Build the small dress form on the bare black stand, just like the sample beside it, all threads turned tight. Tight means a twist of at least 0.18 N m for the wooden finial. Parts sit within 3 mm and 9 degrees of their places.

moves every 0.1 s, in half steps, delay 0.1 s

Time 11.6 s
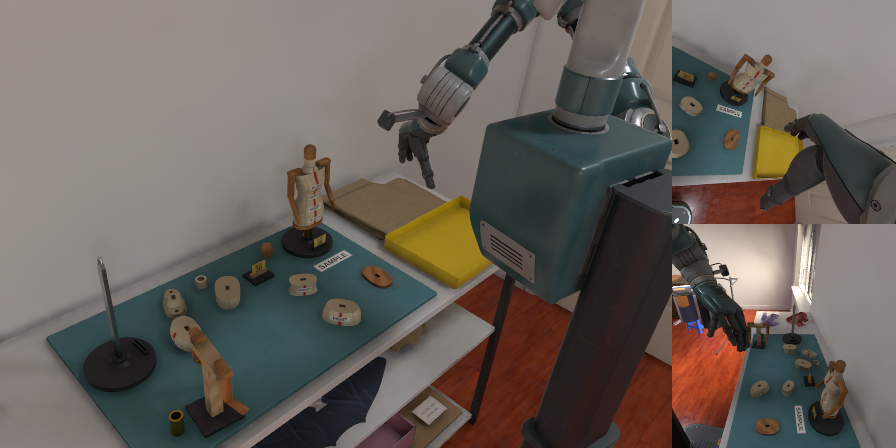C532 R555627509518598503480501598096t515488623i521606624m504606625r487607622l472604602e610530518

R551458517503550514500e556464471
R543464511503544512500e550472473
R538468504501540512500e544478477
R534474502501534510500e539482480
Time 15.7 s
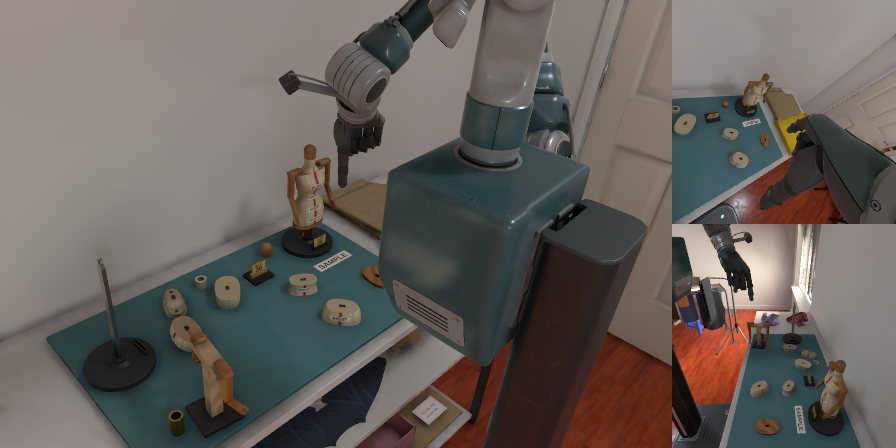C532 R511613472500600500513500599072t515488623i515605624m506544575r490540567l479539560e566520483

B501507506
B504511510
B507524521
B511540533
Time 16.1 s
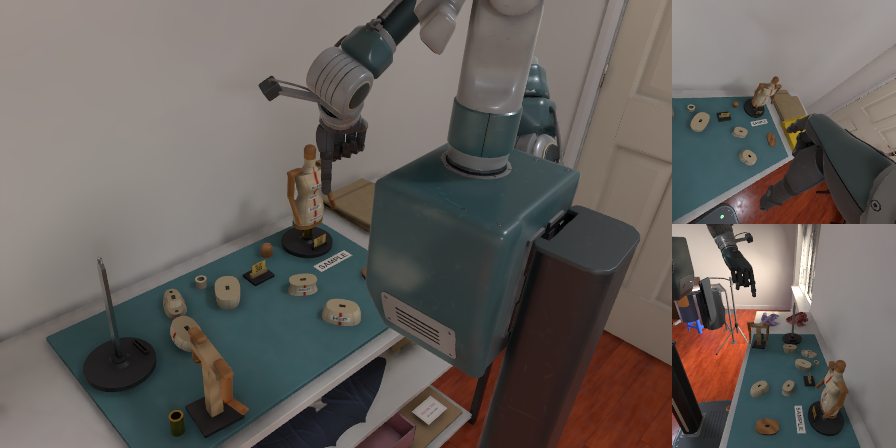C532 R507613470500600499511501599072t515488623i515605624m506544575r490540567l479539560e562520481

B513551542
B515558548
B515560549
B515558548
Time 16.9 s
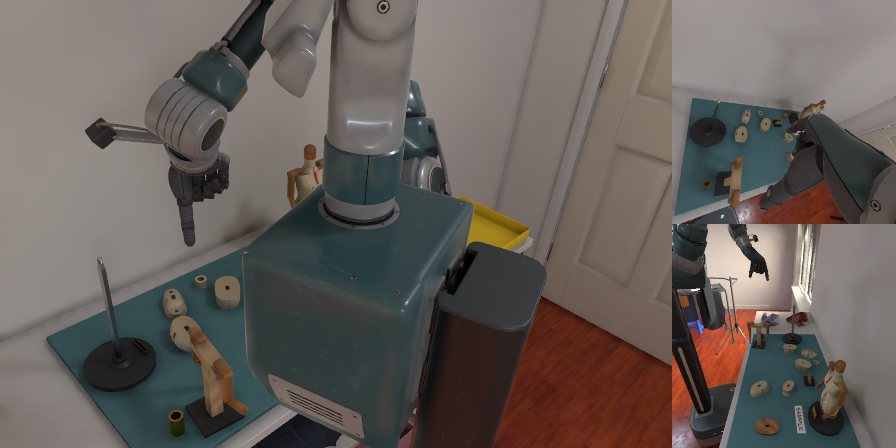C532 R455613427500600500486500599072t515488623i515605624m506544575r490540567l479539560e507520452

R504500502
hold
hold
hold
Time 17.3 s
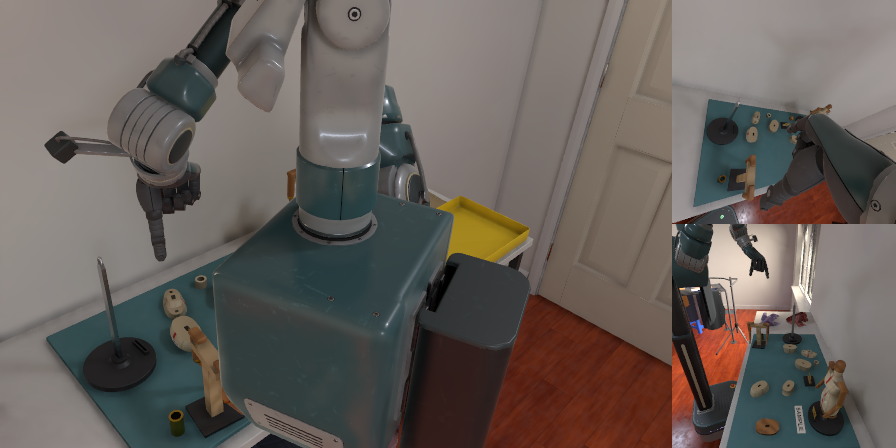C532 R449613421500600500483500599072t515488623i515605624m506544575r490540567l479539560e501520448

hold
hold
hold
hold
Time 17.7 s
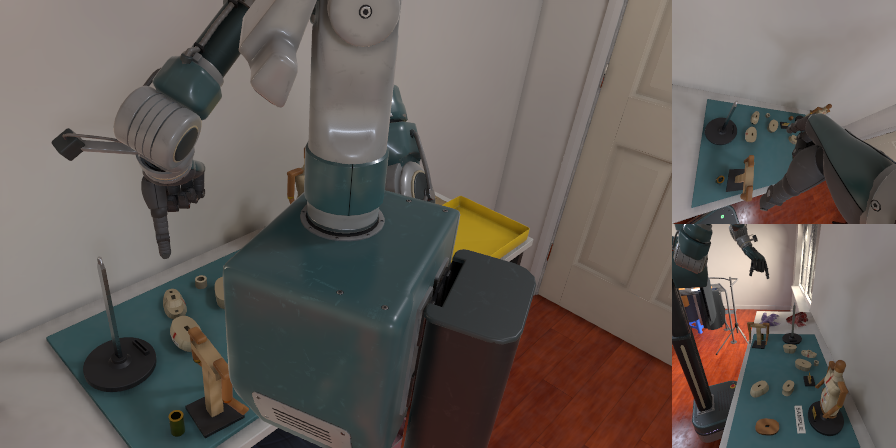C532 R449613422500600500483500599072t515488623i515605624m506544575r490540567l479539560e500520448

hold
hold
hold
R500504496
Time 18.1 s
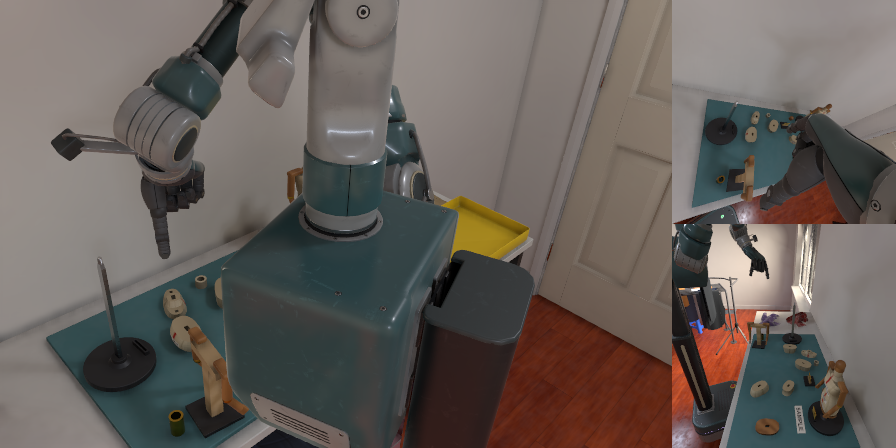C532 R450613422500600499483501599072t515488623i515605624m506544575r490540567l479539560e500520448

R500518496e500520502
R500534496e502538502
R502548496e500548502
R502554498e494548502
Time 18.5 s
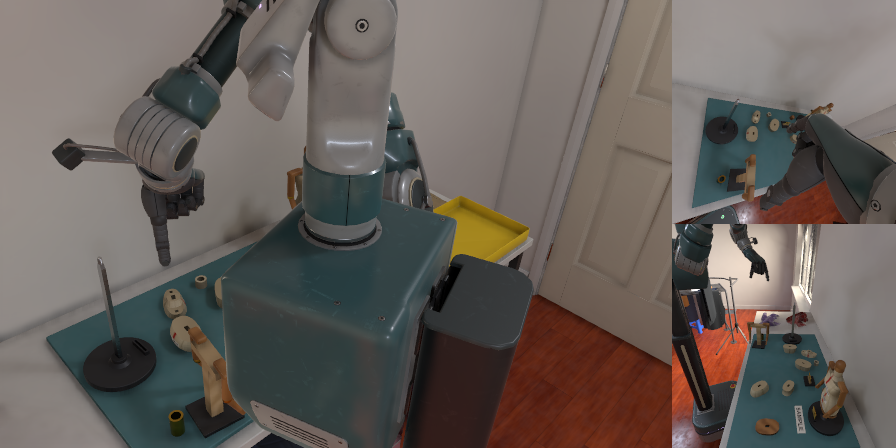C532 R449618422500600499483501599072t515488623i515605624m506544575r490540567l479539560e500526448

R502550498e496546502
R500544496e498544502
R500538496e502542502
R502540496e502542502
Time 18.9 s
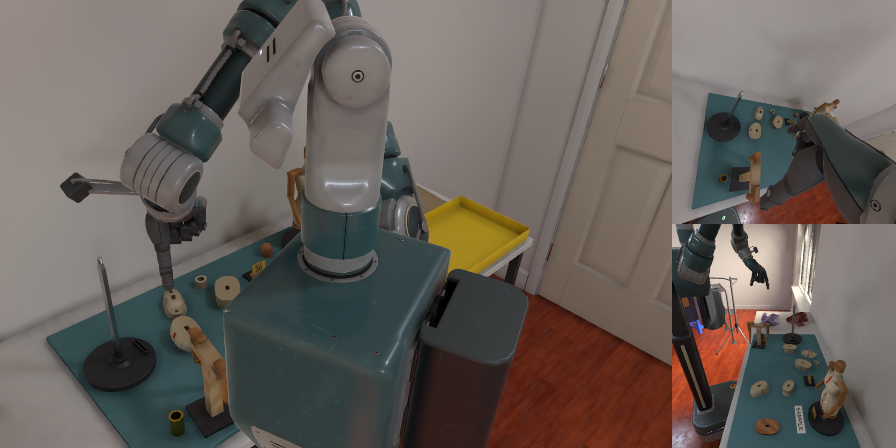C532 R450629422500600499483501599072t515488623i515605624m506544575r490540567l479539560e499536448

R502540498e502542502
R500538498e502542502
R500528496e510540503
Re510526503
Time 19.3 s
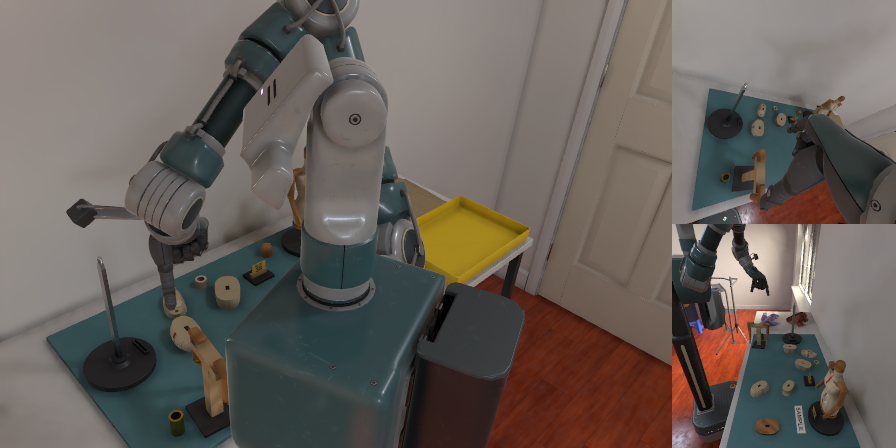C532 R450637422500600499483501599072t515488623i515605624m506544575r490540567l479539560e500544448

R502502496
hold
hold
hold
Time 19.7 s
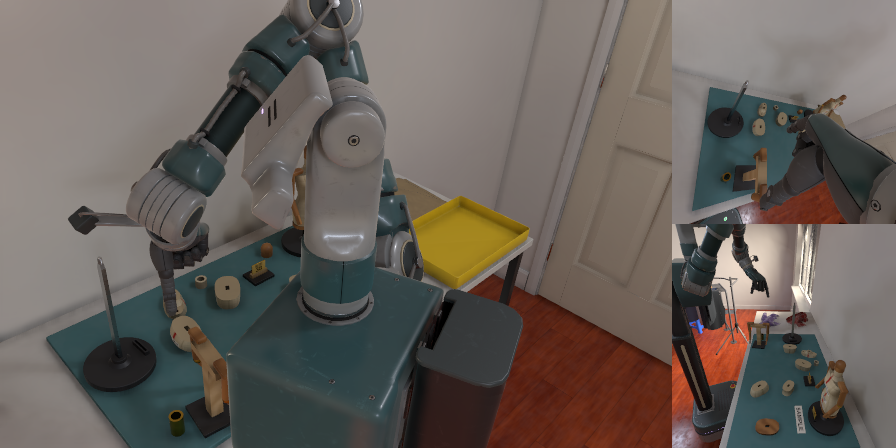C532 R450638422500600499483501599072t515488623i515605624m506544575r490540567l479539560e500545448

hold
hold
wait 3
R503508514500506500500t500504501i500490502e498516524
R508520537500514500500t500510502i500484502e495538552
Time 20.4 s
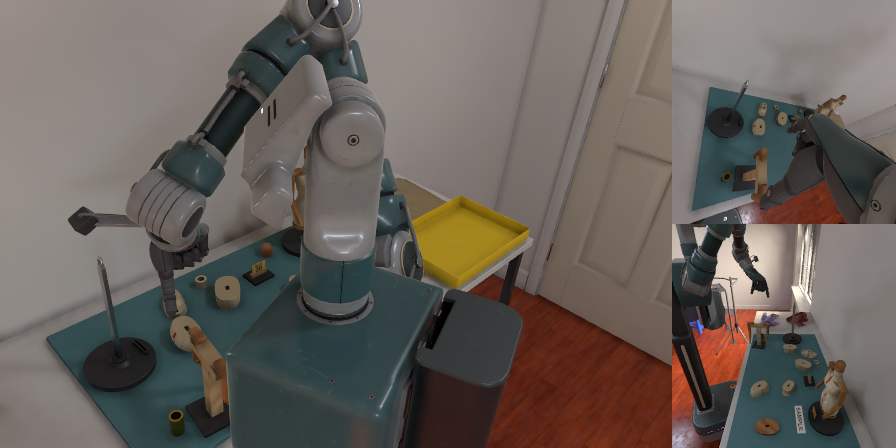C532 R450638422500600500484500599072t515488623i515605624m506544575r490540567l479539560e500546450

R514536569500522500500t500511501i500484501e501566582
R518550595500526500500t500513500i500489500e518576591
R521558608500528500500t500510500i500496500e534588594
R523558608502528500500t500503500i500496500r500500499e542600593
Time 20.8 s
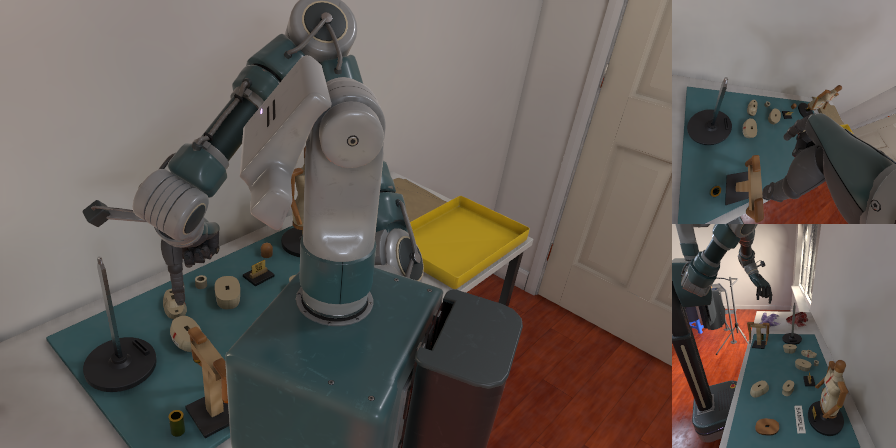C532 R452645435500600499497501600051t515500625i515588625m506544575r490540567l479539560e501557463

R523556610502528500500t500517500i501481498m500500498r500500497l500501498e553606583
R521558610502528500500t500504500i500499500m500500499r501500500l500501500e562606572
R521558610502526502500t501515499i501489499m500500498r500500499l500500499e567606556
R521558612502528502500t500495500i500510501m500500501r500500501l500500501e567604544
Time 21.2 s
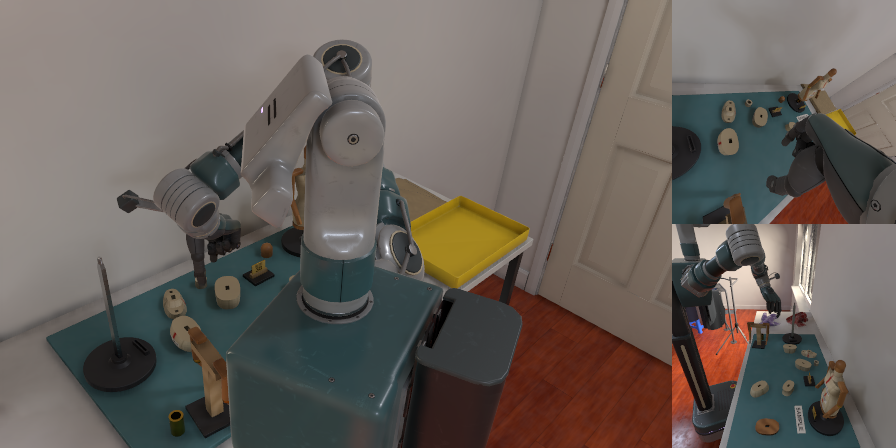C532 R457659462500600499520501598033t515513625i515578625m506544573r490540565l479539559e515584483

R521558612502528500500e562592532
R521558612502528500500i499509500e551574519
R519556611502526500500e543566513
R519556611502526500500e532554508
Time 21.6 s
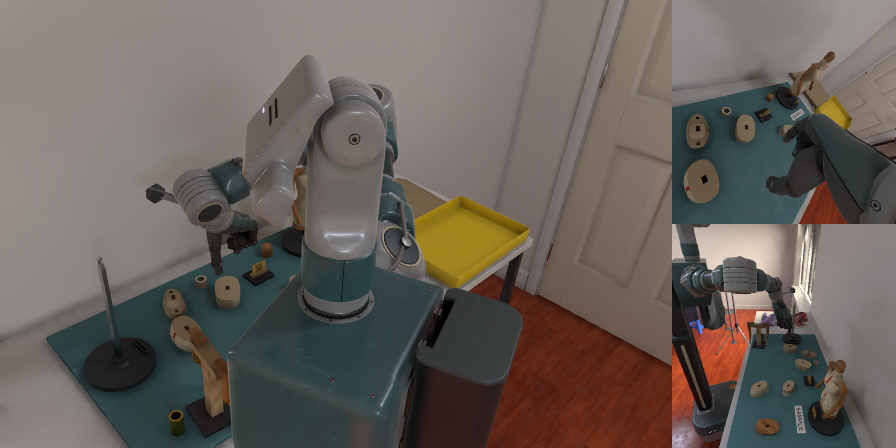C532 R461670483500600499537501593040t515509625i515584626m506544574r490540566l478539560e524597488

R519556611502528500500e520548505
R517556611502528502500e508532502
R517558611502528502500e492530503
R515556607502526502500e486528503
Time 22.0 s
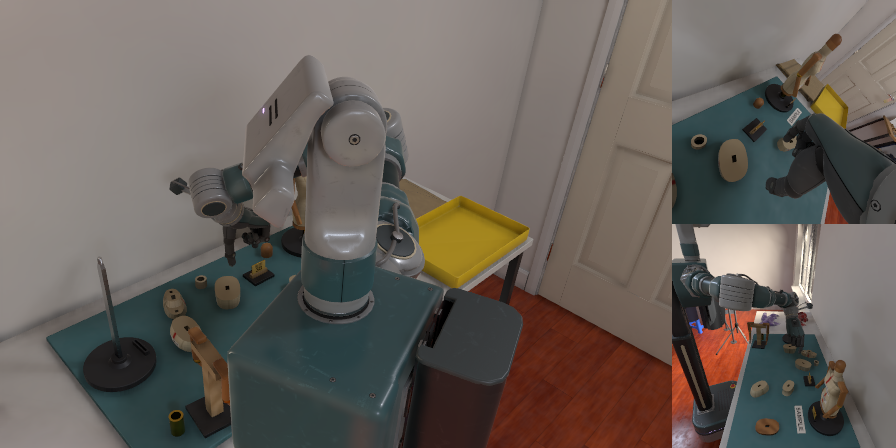C532 R466685510501600499557501582041t515508625i515585625m506544574r490540566l478539560e528608489

R514558591502524500500
R510558571502520502500
R503548542502514502500
R501534520502508502500
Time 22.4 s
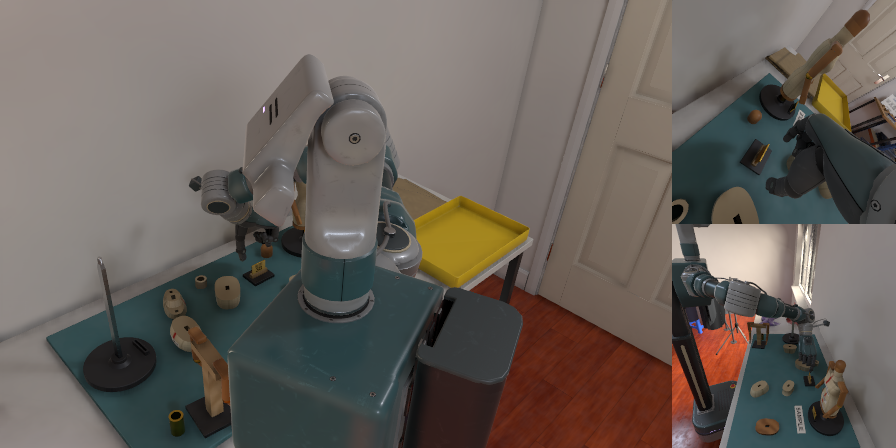C532 R469696527501600499569500573041t515508625i515585625m506544574r490540566l478539560e524612489

R500516504
R500504498
hold
hold
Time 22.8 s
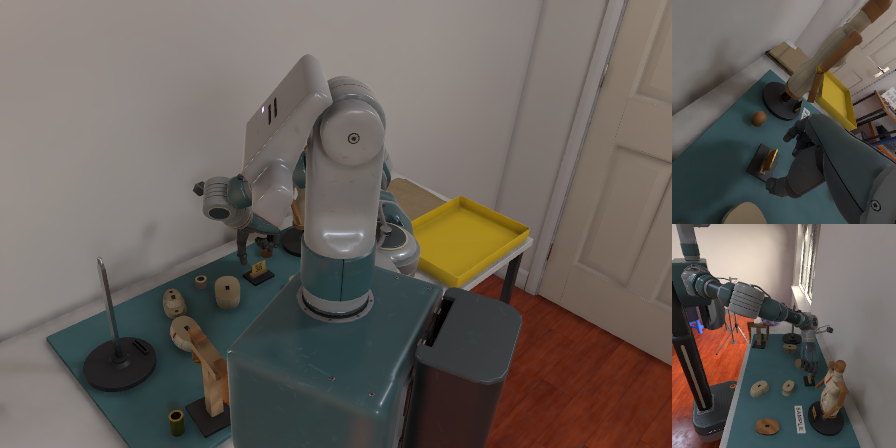C532 R469701530500600500571500570041t515508625i515585625m506544574r490540566l478539560e521614489

hold
hold
hold
R500496498
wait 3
R500498500493502492500
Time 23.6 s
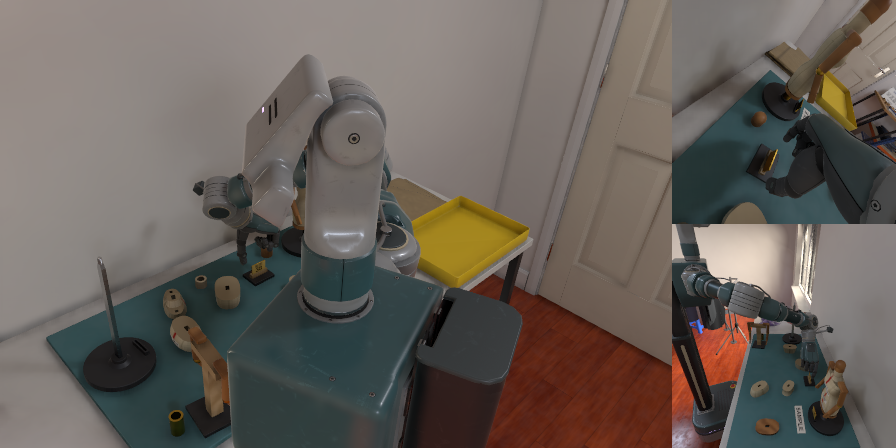C532 R469701530500600500571500570041t515508625i515585625m506544574r490540566l478539560e521614489

R498496502483502483500
R496496504474502472500
R496496504468502468500
R496500502474502474500
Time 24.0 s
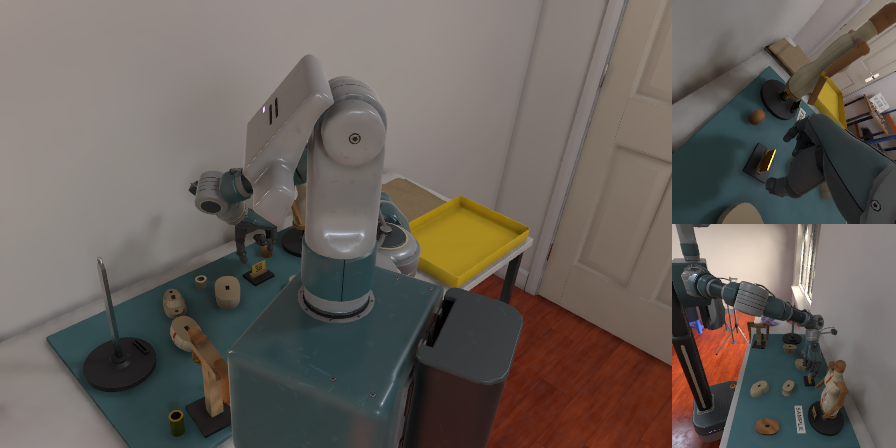C532 R469700530511599489572500569041t515508625i515585625m506544574r490540566l478539560e514614489

R498504500483500485500
R502504498492500494500
hold
hold
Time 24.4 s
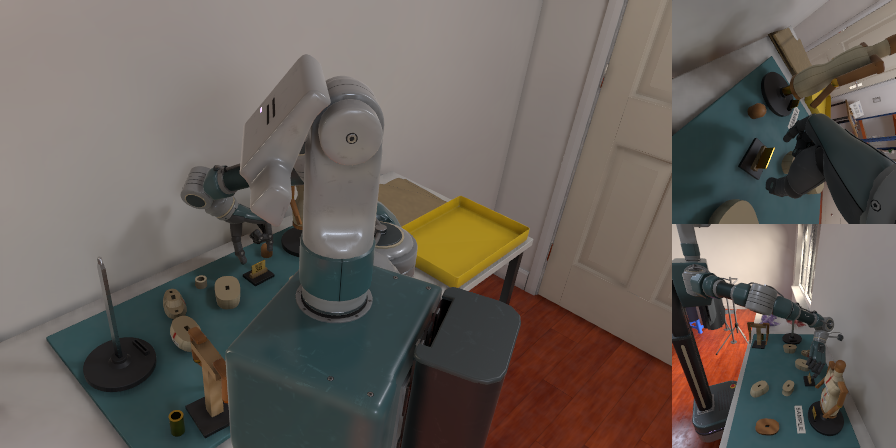C532 R469701531524594475573500569041t515508625i515585625m506544574r490540566l478539560e504617487

hold
hold
R502520496t500504499i500495500
R502540496
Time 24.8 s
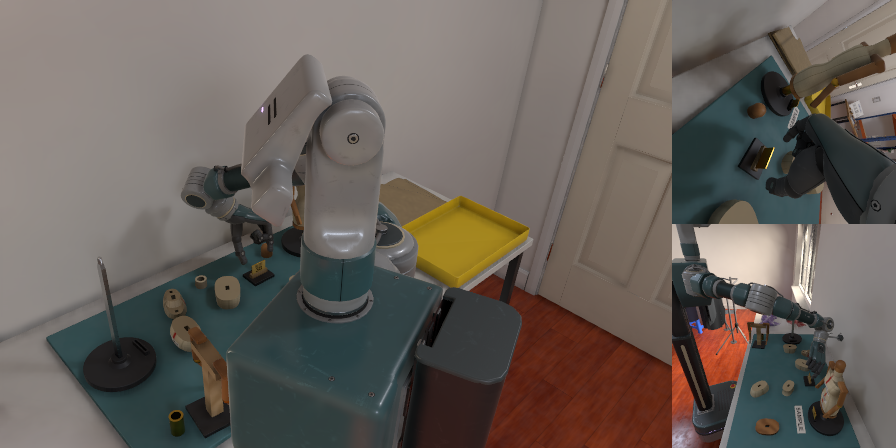C532 R469701531524594475573500569041t515508625i515585625m506544574r490540566l478539560e504617487

R502542496500502498500t500504500i500495500
R502528498t500504500i500495500e476516493
R502512496t500504500i500495500
R502502496i500495500
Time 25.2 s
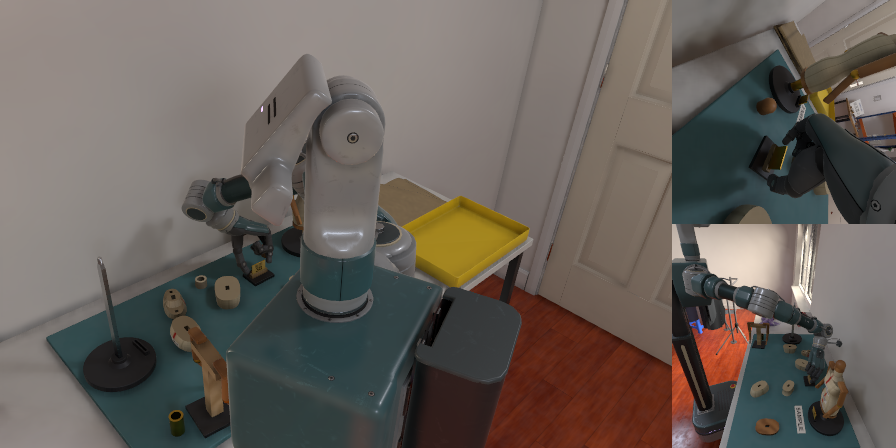C532 R469709530525594475573499568031t515514624i515577625m506544574r490540566l478539560e500621486

Rt500504500i500495500
Rt500504500i500495500
Rt500504500i500495500
Rt500504500i500501500
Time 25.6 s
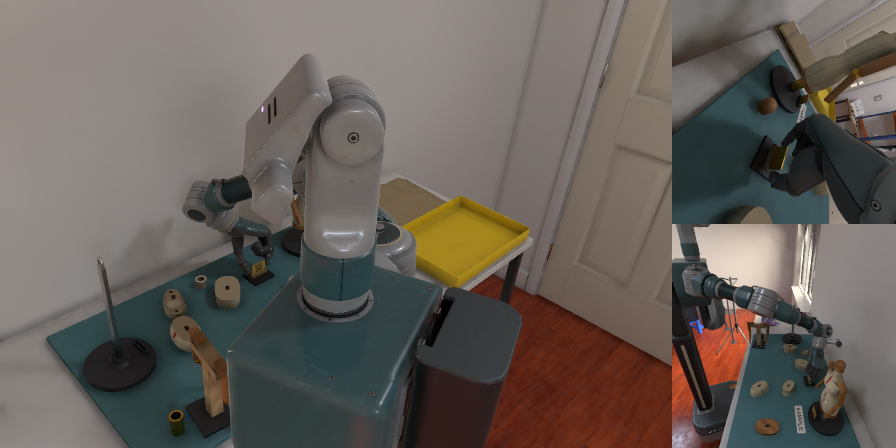C532 R469709530524594475573499568025t515518624i515573625m506544574r490540566l478539560e500621486

Rt500504500i500501500
Rt500504500
Ri500495499
Rt500507499i501489498m500500498r500500498l501500498
Rt501512498i502483497m500500497r500500497
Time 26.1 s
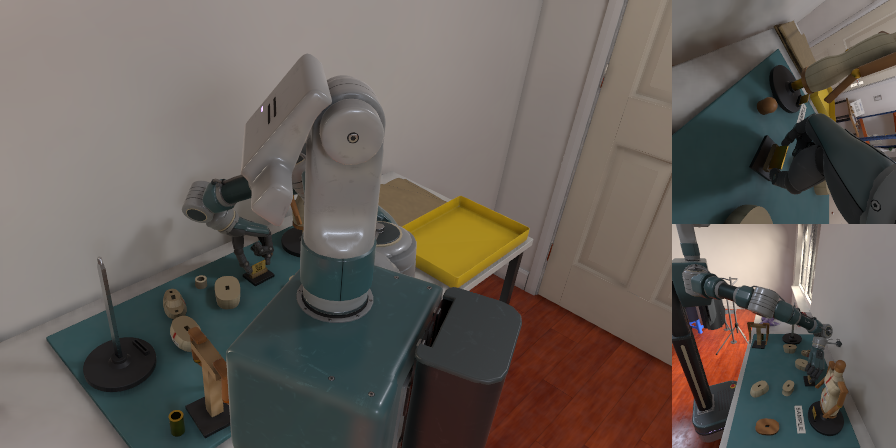C532 R469709530524594475573499568022t515521624i515574625m506544574r490540566l478539560e500621486

Rt501513497i502485497m500500497l501500497
R502492498t501514497i502485497m500500497r500500497
R500484496m500500497r500500497l501500498
R500478496m500500497l501500498
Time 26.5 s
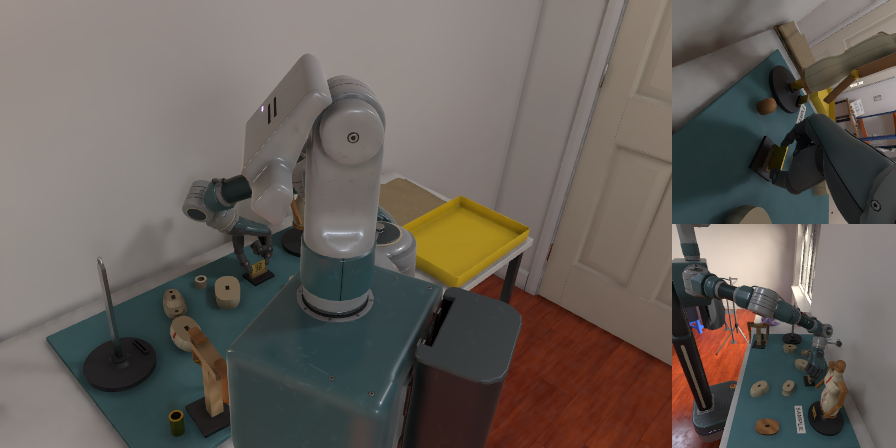C532 R469708530525594475573499568021t515522624i516571625m506544570r490540562l479539556e501621486

R500476496500498500500m500500497r500500497l500500498
R500476496500486500500
R498476494500472500500m500500497r500501497l500500498
R499476492500454500500
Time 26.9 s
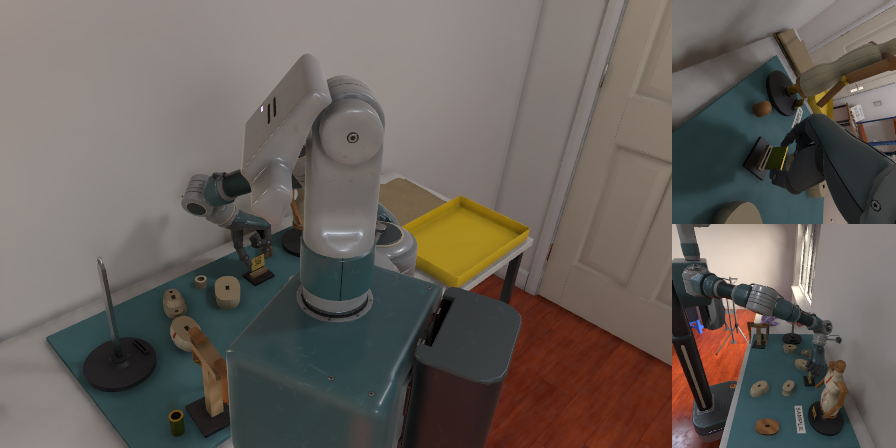C532 R469703530527594477566499575021t515522624i516571625m506544567r490540559l479540554e504617487

R497474488500438500500m500500497r500501498l500501498e553484511
R495474486500432500500
R493476486502430500500
R493478486502430500500i501486497m500501499r500501499l500501499
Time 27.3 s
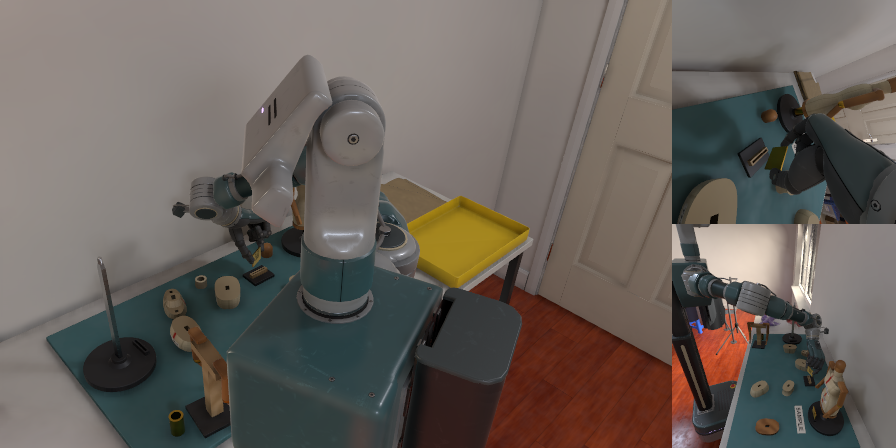C532 R468699529534594492524499597021t515522624i516571625m506544564r490541557l478540552e517613489

R493482486500430500500e570500502
R493482484500430500500e574506499
R495480484500430500500r499502499l500501499
R493478482500430500500
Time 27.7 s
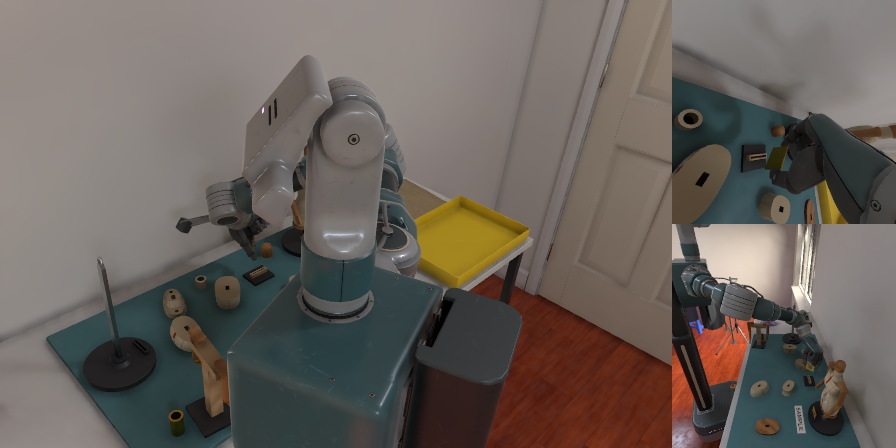C532 R466695527534594510473499596022t515522624i515571625m506545563r490542556l478541551e532613489

R491480479500430500500
R490482475500430500500
R488480471500430500500
R484478467500430500500
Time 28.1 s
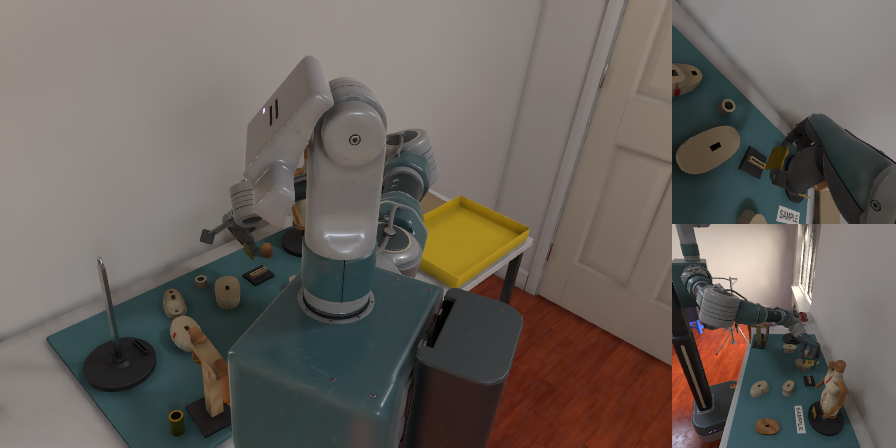C532 R463691522525594525429500570022t515522624i515571625m506545563r490543556l478542551e546615486

R482476465500430500500
R478476461500430500500
R475474454500428500500
R469472446500428500500
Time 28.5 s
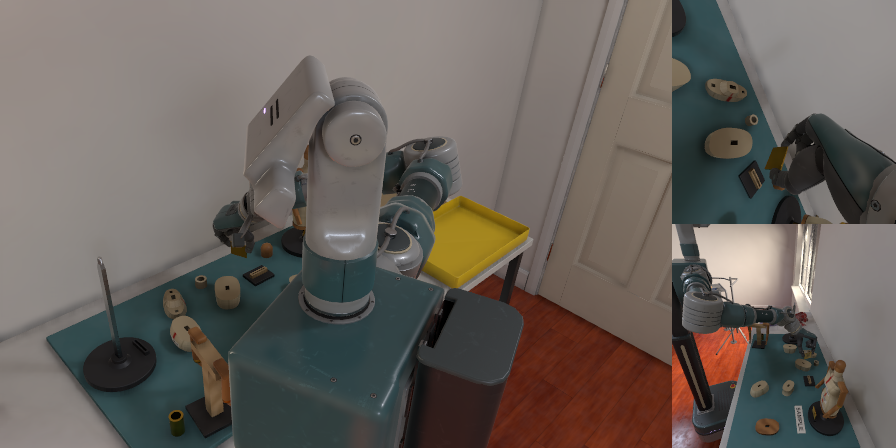C532 R459686516511594534405499533022t515522624i515571625m506545563r490543556l478542551e554616484

R464470440500430500500
R454468427500430500500
R447468419500428500500
R443472414500428500500
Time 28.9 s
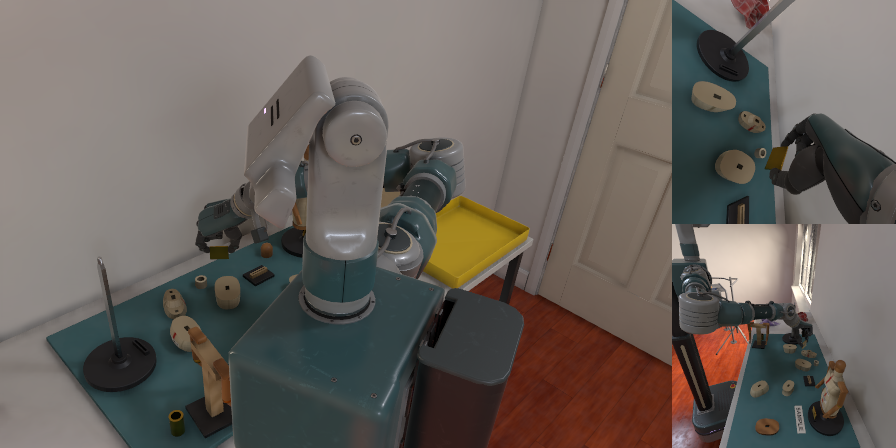C532 R448679501490593534403499475022t515522624i515571625m506545563r490543556l478542551e554615484

R445478416498428500500e451484517
R449490423498428500500
R454498431500428500500
R460508439500428500500
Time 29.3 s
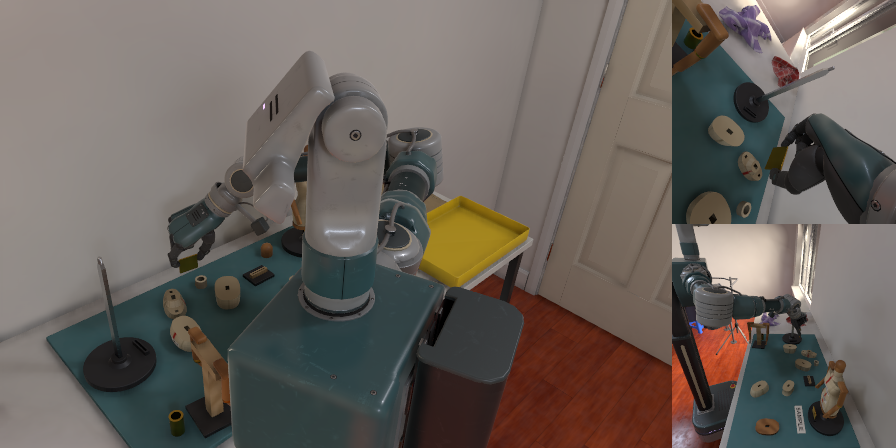C532 R436677485475594525428499431022t515522624i515571625m506545563r490543556l478542551e543613487

R461514445500428500500
R465522452500428500500
R469526456500428500500
R472530462498428500500
